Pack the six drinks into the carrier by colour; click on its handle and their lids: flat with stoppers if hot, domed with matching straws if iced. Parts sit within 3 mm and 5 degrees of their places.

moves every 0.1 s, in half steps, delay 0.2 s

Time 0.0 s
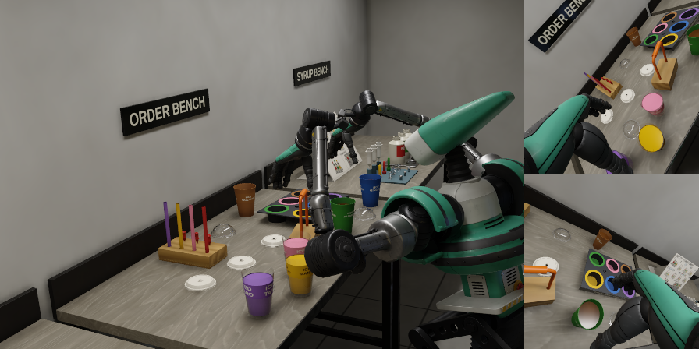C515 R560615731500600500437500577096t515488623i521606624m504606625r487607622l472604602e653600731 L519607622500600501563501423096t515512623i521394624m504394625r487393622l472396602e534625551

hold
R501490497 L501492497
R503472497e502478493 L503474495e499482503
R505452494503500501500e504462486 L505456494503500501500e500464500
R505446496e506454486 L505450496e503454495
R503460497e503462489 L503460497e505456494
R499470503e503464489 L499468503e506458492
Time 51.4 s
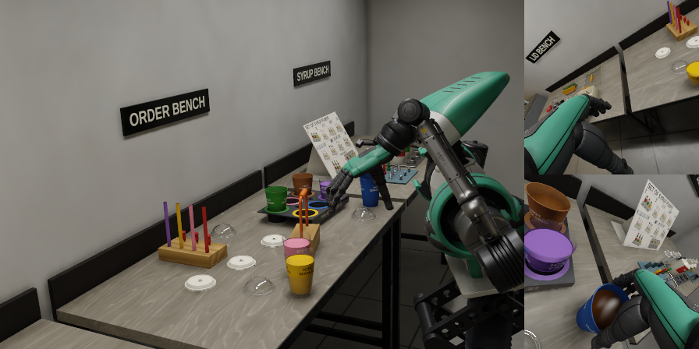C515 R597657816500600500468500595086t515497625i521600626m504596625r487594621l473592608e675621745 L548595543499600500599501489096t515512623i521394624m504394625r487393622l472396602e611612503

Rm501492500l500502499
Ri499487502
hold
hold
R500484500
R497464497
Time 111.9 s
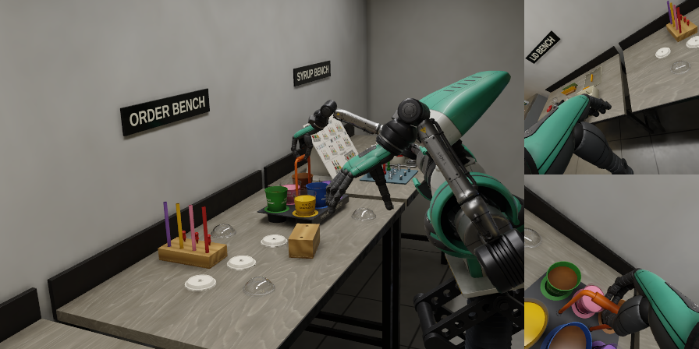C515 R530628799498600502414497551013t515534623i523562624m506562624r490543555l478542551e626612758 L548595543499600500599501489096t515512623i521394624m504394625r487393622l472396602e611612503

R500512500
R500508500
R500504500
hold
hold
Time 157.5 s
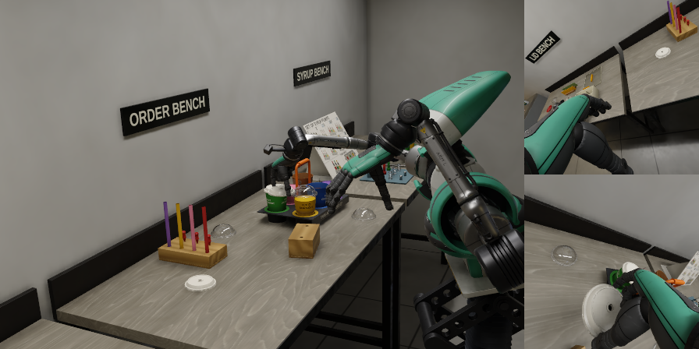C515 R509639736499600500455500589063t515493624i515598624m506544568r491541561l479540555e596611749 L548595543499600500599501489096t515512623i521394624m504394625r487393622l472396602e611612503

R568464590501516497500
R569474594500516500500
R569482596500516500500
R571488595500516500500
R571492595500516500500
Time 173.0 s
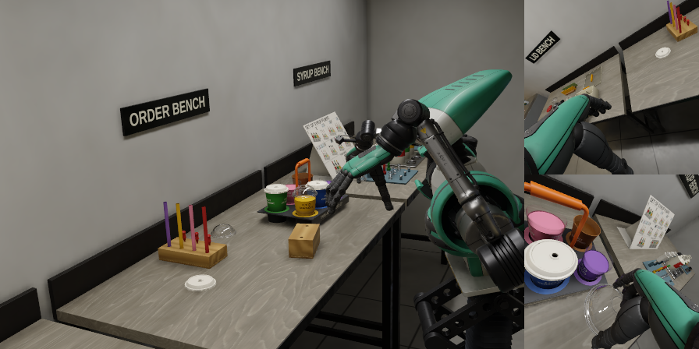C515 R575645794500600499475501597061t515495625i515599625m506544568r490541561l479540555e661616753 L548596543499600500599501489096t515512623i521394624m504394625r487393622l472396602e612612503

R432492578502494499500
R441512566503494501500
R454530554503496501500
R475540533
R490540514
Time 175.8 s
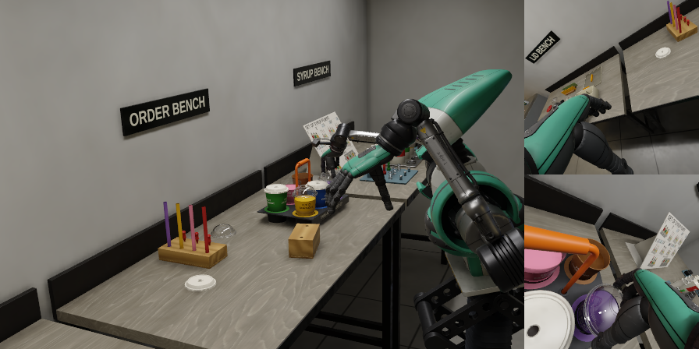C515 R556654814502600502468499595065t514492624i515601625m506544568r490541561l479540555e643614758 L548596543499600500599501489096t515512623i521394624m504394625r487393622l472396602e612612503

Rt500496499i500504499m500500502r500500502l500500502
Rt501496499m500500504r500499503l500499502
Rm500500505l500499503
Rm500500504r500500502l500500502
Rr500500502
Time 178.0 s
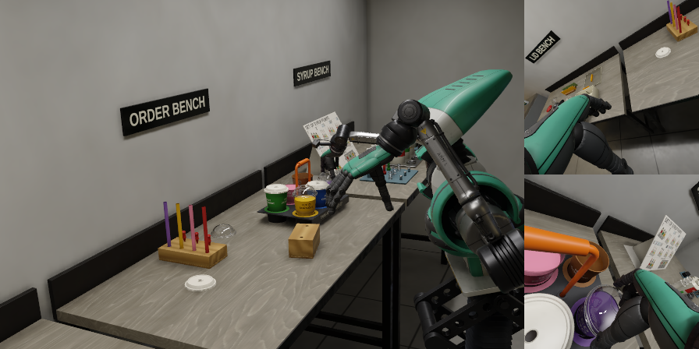C515 R555654815500600505468495595067t515490624i515602625m506542575r490540566l479539559e643614758 L548596543499600500599501489096t515512623i521394624m504394625r487393622l472396602e612612503

R501506502
Rm500501502
R500504500
hold
R502520499497500499500t500497499i500503499m500501501
R501546497495500497500
R503548495492500496500m500502501
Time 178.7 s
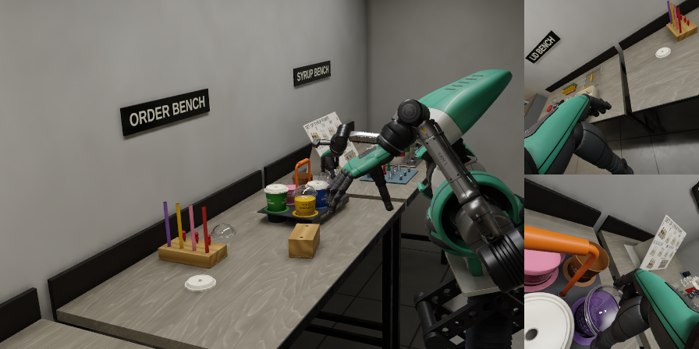C515 R556654815500600505468496595067t515490624i515602625m506543576r490540566l479539559e643614758 L548596543499600500599501489096t515512623i521394624m504394625r487393622l472396602e612612503

R501534497
R501522502
R501512502
R501504502
R501496502m500500505
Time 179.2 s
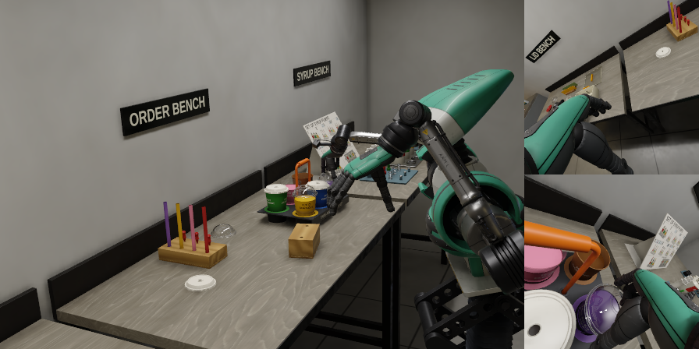C515 R556654814501600504468497595072t515487623i515605624m506545572r490540566l479539559e643614758 L548596543499600501599501489096t515512623i521394624m504394625r487393622l472396602e612612503

R501494502m500500504
Rm500499503
Rm500499499
Rm500500497
Rm500500497
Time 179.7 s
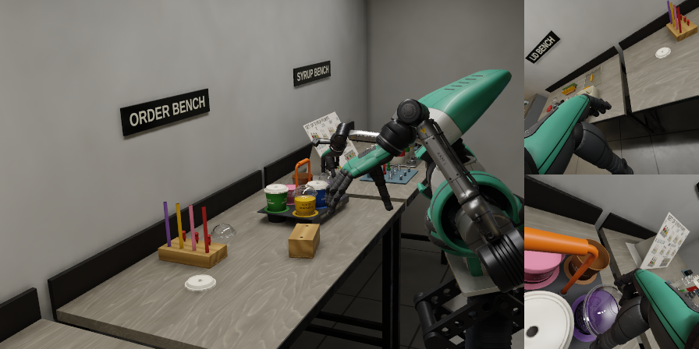C515 R556653815502600502468499595072t515487623i515605624m506544577r490540566l479539559e643614758 L548596543499600500599501489096t515512623i521394624m504394625r487393622l472396602e612612503

R498496501 L503502497
R498482501 L514512485
R500462500 L528522468
R501442497 L541534450
R501430497 L552540438
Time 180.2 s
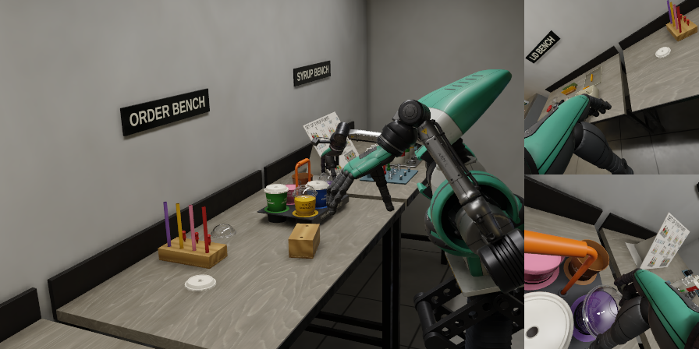C515 R556652815502600501468499595072t515487623i515605624m506544574r490540566l479539559e642614758 L549596542499600500599501489096t515512623i521394624m504394625r487393622l472396602e613613503

R500418500 L562548429
R501410502 L566552423e591562516
R500410500 L568556420e606552526
R500418500 L569554420e604542533
R500432500 L566550423e595536537
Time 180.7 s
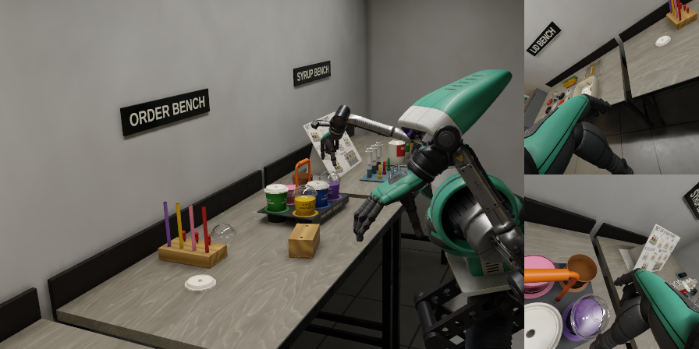C515 R556634815501600501468499595072t515487623i515605624m506544574r490540566l479539559e638613758 L562607527499600501599501489096t515512623i521394624m504394625r487393622l472396602e630627504

R498448501 L560546429e576528537
R498470501 L551538440e558522532
R500490500 L540532454
L521518475
hold
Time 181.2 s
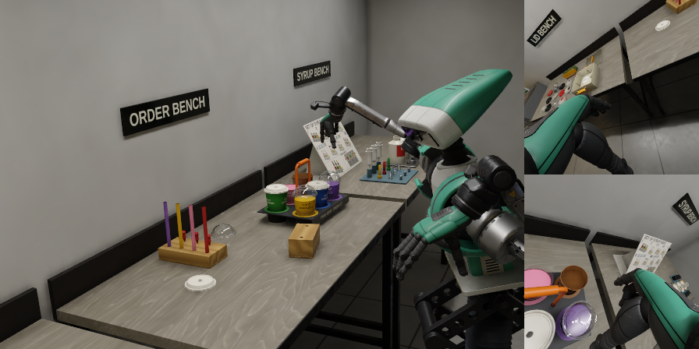C515 R556618814501600501468499595072t515487623i515605624m506544574r490540566l479539559e631611759 L577619509499600501599501489096t515512623i521394624m504394625r487393622l472396602e652636513

hold
hold
hold
hold
hold
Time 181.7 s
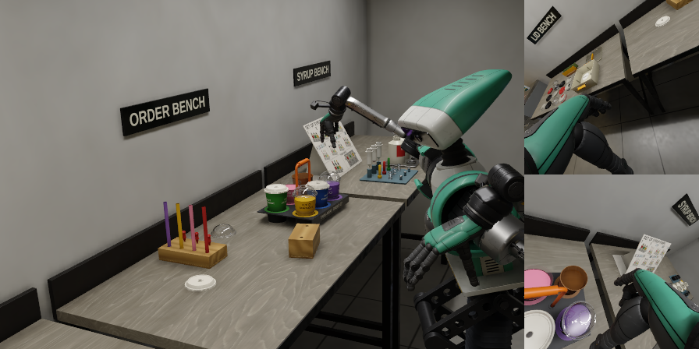C515 R556618814502600501468499595072t515487623i515605624m506544574r490540566l479539559e631611759 L580622506500600500599500489096t515512623i521394624m504394625r487393622l472396602e654638514

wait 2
B504501500
R502500499500498500500 B510503500
B518505500
R494502500 B524506500
B531507500
B536509500
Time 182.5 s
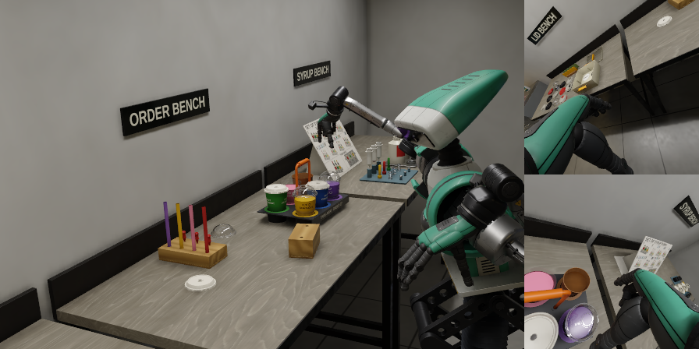C515 R550618814501600501467499595072t515487623i515605624m506544574r490540566l479539559e625611758 L574622505499600500599501489096t515512623i521394624m504394625r487393622l472396602e648638513

R498500501 B541511501
B544512501
B546512501
B548512500
B548512500
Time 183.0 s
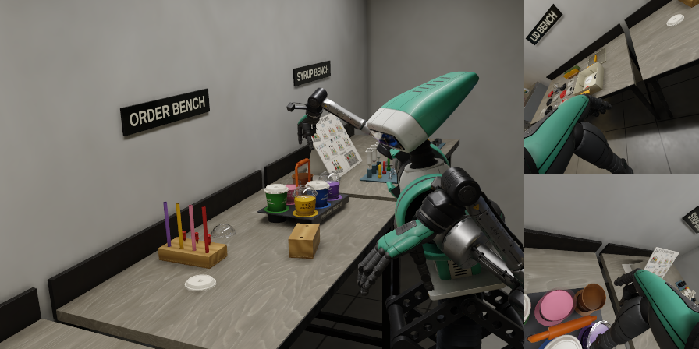C515 R529618810502600502467499594072t515487623i515605624m506544574r490540566l479539559e604611755 L553622501500600500599500490096t515512623i521394624m504394625r487393622l472396602e627638510

B548512500
B545512501
B542511501
B538510501
B533508500
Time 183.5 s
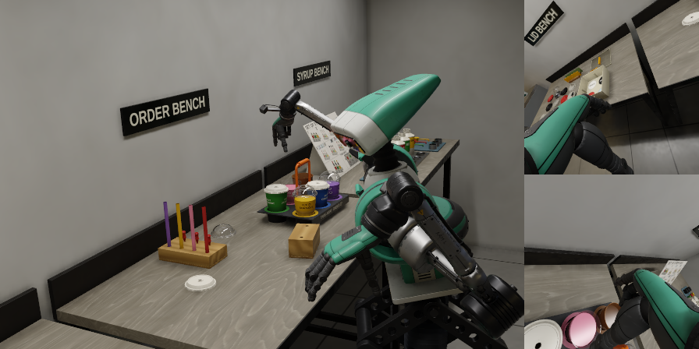C515 R506618807502600501467499594072t515487623i515605624m506544574r490540566l479539559e584611752 L531622498500600500599500490096t515512623i521394624m504394625r487393622l472396602e607638508

B527507500
B521505500
B514504500
B507502500
L504498501
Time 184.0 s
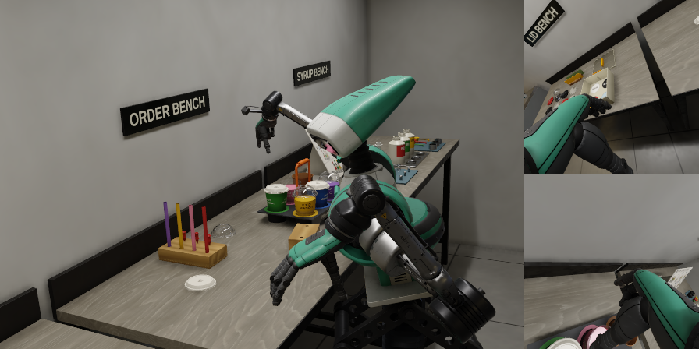C515 R491618805502600502467499594072t515487623i515605624m506544574r490540566l479539559e568611750 L517622496500600500599500490096t515512623i521394624m504394625r487393622l472396602e591638505

hold
hold
hold
hold
hold
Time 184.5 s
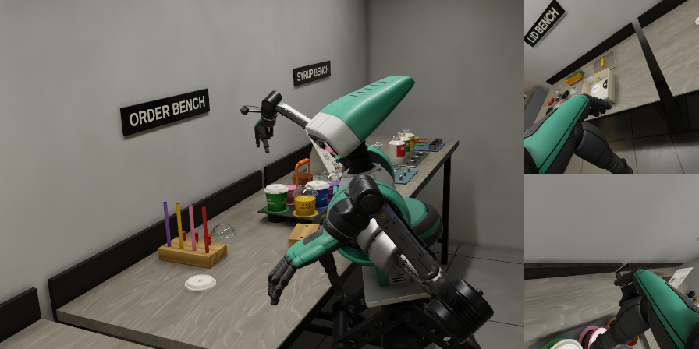C515 R491618805501600501467499594072t515487623i515605624m506544574r490540566l479539559e566611749 L516622496500600500599500490096t515512623i521394624m504394625r487393622l472396602e590638505

hold
R492490488
R478484471
R464500451
R453524435
R448550426
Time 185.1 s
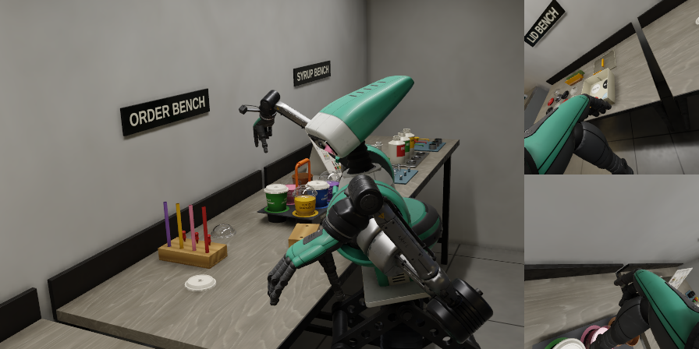C515 R489617803501600501467499594072t515487623i515605624m506544574r490540566l479539559e565611749 L516622496500600500599500490096t515512623i521394624m504394625r487393622l472396602e590638505

R442562422498500501500
R442568422
R442570420
R444574421
R445576423499500503500
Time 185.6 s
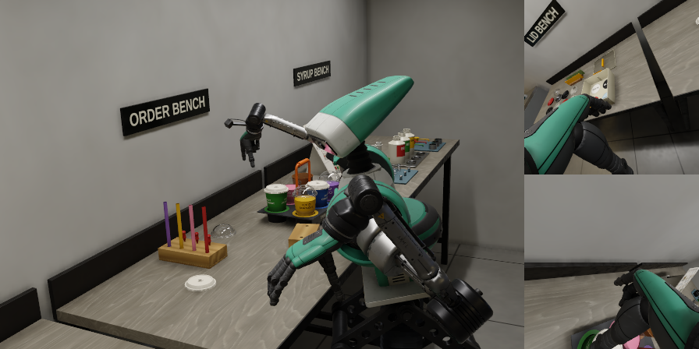C515 R476628785501600501467499594072t515487623i515605624m506544574r490540566l479539559e563612749 L516622496500600500599500490096t515512623i521394624m504394625r487393622l472396602e590638505

R446576427
R446578427
R448582428
R452584433
R459584442498500501500e459514490
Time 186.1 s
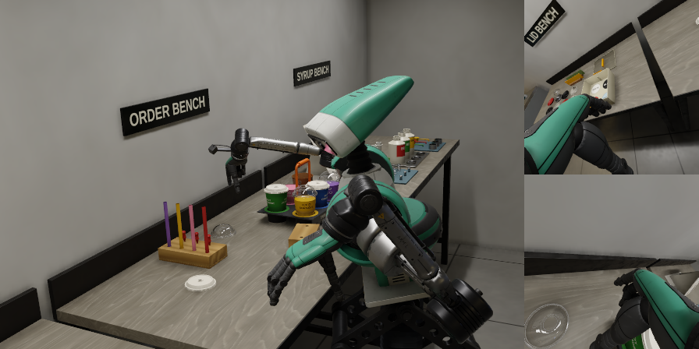C515 R461650763500600501467499595072t515487623i515605624m506544574r490540566l479539559e552617748 L516622496500600500599500490096t515512623i521394624m504394625r487393622l472396602e590638505

R467580454e465514490
R478570471
R490558486
R497534497
R500512500
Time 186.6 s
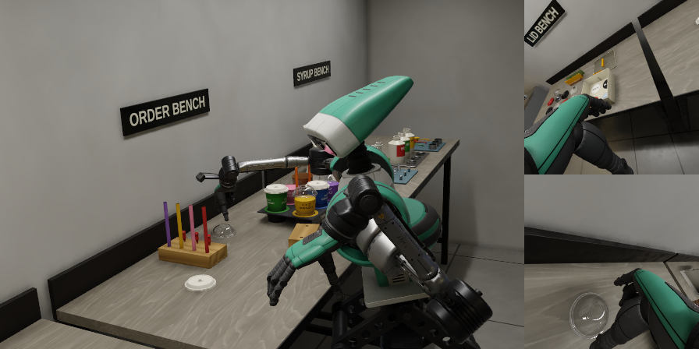C515 R452670751500600500467500595072t515487623i515605624m506544574r490540566l479539559e545621746 L516622496500600500599500490096t515512623i521394624m504394625r487393622l472396602e590638505

hold
hold
R503510501
R505522503500502500500
R505532503
R501532502
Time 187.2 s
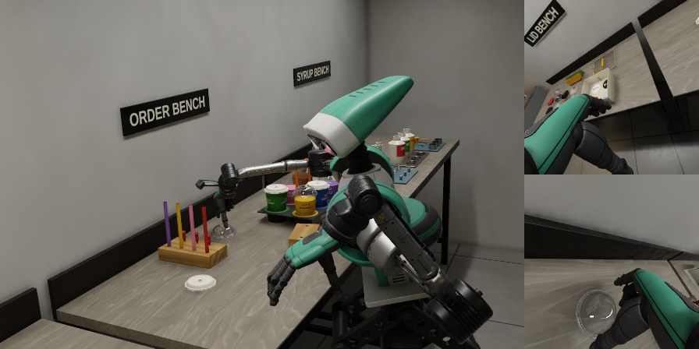C515 R452674751500600500467500595072t515487623i515605624m506544574r490540566l479539559e545622745 L516622496500600500599500490096t515512623i521394624m504394625r487393622l472396602e590638505

R500532500
R499530498
R499526498
R500520500
R501512502
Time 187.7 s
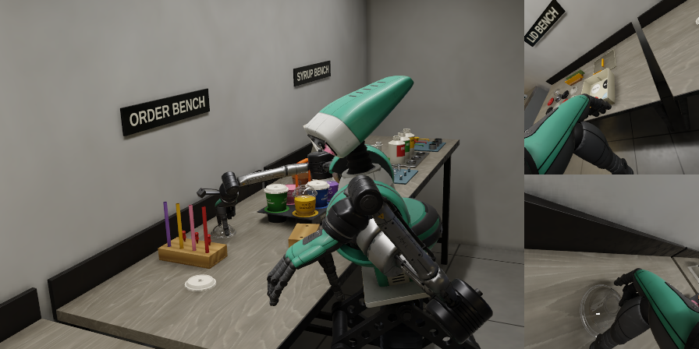C515 R453681752500600500468500595072t515487623i515605624m506544574r490540566l479539559e545623745 L516622496500600500599500490096t515512623i521394624m504394625r487393622l472396602e590638505

R500504500
hold
Rt500501500
Ri501501500
Rt500510502i500496502
Rt500511502
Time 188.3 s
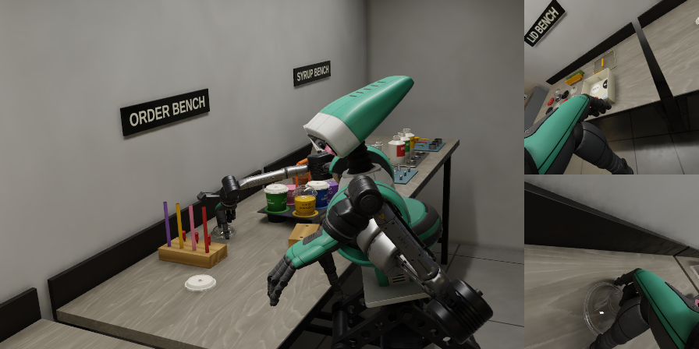C515 R453684751500600500468500595072t515487623i515605624m506544574r490540566l479539559e545624745 L516622496500600500599500490096t515512623i521394624m504394625r487393622l472396602e590638505

hold
Rt500508501i500493501
Ri500491501
Rt500507500i500494501
Rt500505501i500494502
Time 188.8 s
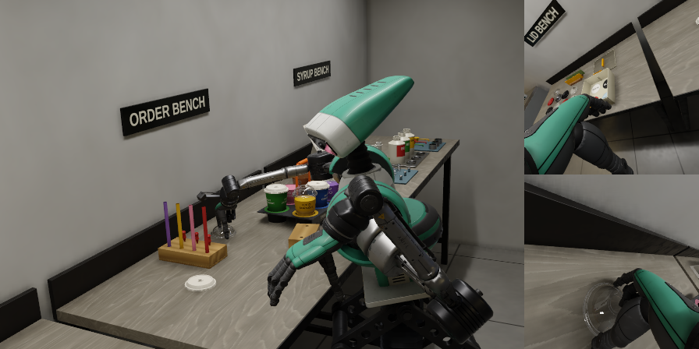C515 R453683751500600500468500595063t515495624i515601624m506543574r490540566l479539559e545624745 L516622496500600500599500490096t515512623i521394624m504394625r487393622l472396602e590638505

Rt500506501i500493502m500500497r500500497l500500498
Rt500507501i500491502
Rm500500497r500500497l500500497
Ri500493501m500500497r500500497
hold
Rm500500498r500501498l500501499
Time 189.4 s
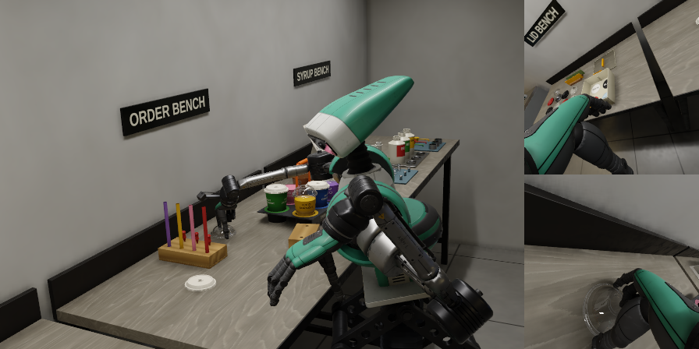C515 R453683751500600500468500595061t515495624i515600625m506544571r490540563l479539557e545624745 L516622496500600500599500490096t515512623i521394624m504394625r487393622l472396602e590638505

R503502501
R503486501
R503464503
R504434505500502500500
R511416507500504500500
R522402516
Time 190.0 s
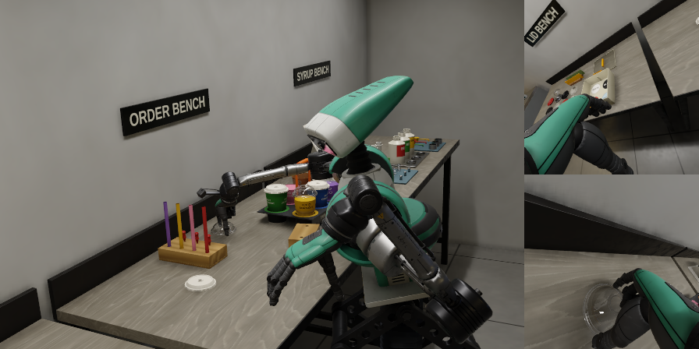C515 R453677752500600500468500595060t515496624i515599625m506544569r490541561l478540555e546623746 L516622496500600500599500490096t515512623i521394624m504394625r487393622l472396602e590638505

R536398529500504500500
R551402543500506500500
R563414554500506500500
R574430563500506500500
R580446569499506498500
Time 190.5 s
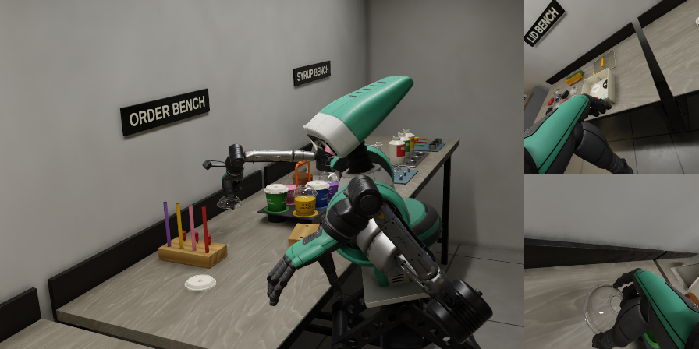C515 R463653760499600500473500596059t515497624i515598625m506544569r490541561l478540555e555617748 L516622496500600500599500490096t515512623i521394624m504394625r487393622l472396602e590638505

R586458574499506498500
R588468575500506500500
R591476577500506500500
R591482579500506500500
R592486580500506500500
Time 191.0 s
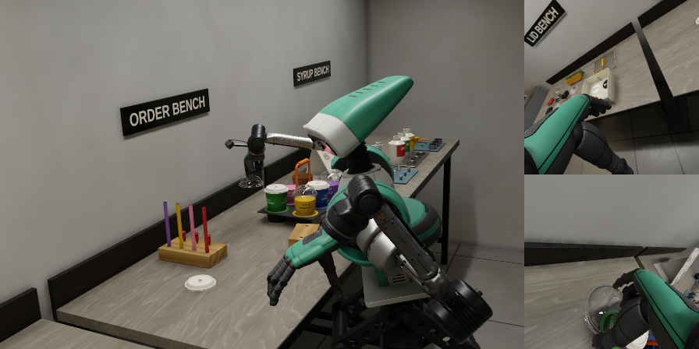C515 R482643777500600500477500597058t515497624i515598625m506544569r490541561l478540555e570613749 L516622496500600500599500490096t515512623i521394624m504394625r487393622l472396602e590638505

R591490579500506500500e567500488
R593496578500506500500e558504486
R590502575500506500500e557498482
R582516569499506498500e547496483
R566524557
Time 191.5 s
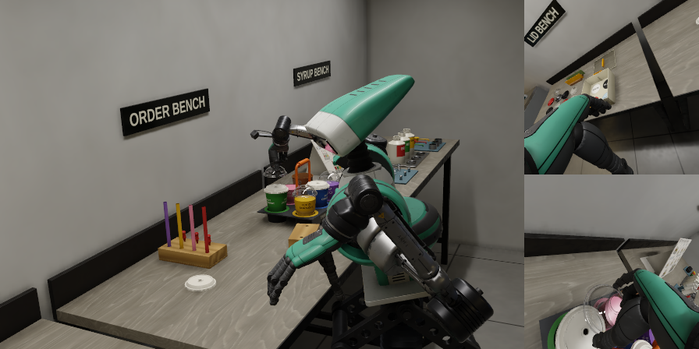C515 R505641797499600500482500598058t515497624i515598625m506544569r490541561l478540555e588612747 L516622496500600500599500490096t515512623i521394624m504394625r487393622l472396602e590637505

R540534536
R522542518502502499500
R508528506
R503512501
hold
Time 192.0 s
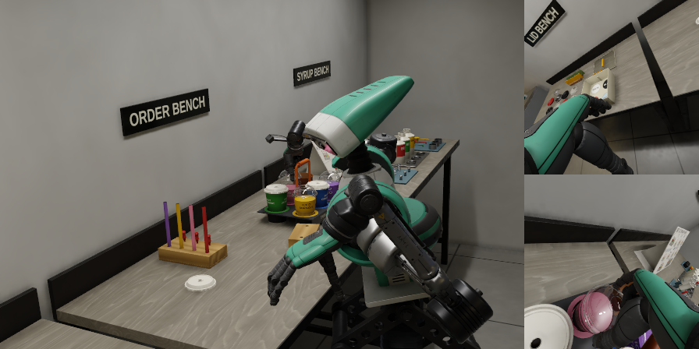C515 R517649807500600500485500599058t515497624i515598625m506544569r490541561l478540555e597611743 L516622496500600500599500490096t515512623i521394624m504394625r487393622l472396602e590638505

hold
hold
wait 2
R497498499
hold
hold
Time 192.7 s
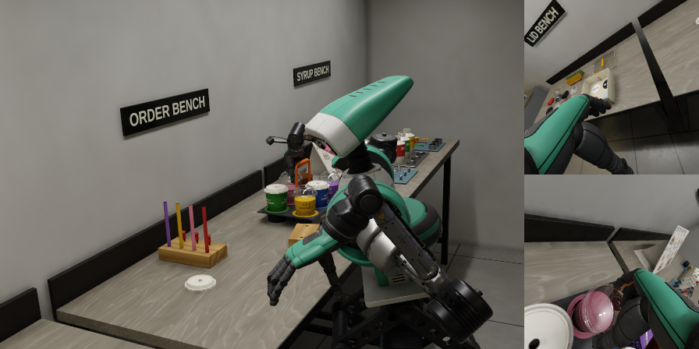C515 R517649807500600500485500599061t515496624i515599625m506544569r490541561l478540555e597611743 L516622496500600500599500490096t515512623i521394624m504394625r487393622l472396602e590638505

hold
R499506503
R499512503
R499514503
R500514500
R500514500
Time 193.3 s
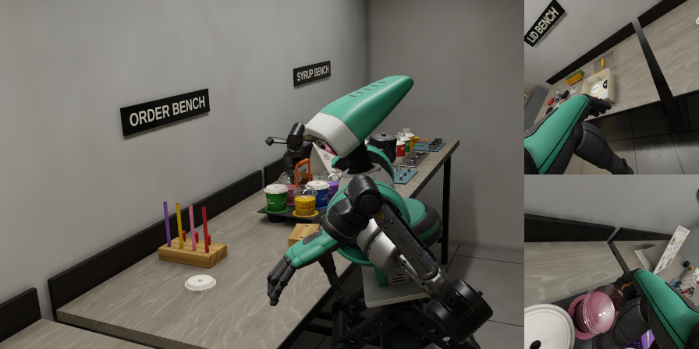C515 R516651807500600500485500599061t515495624i515600625m506544569r490541561l478540555e597611743 L516622496500600500599500490096t515512623i521394624m504394625r487393622l472396602e590638505

R500512500
R500508500t499508501i501493501
hold
R500500500
hold
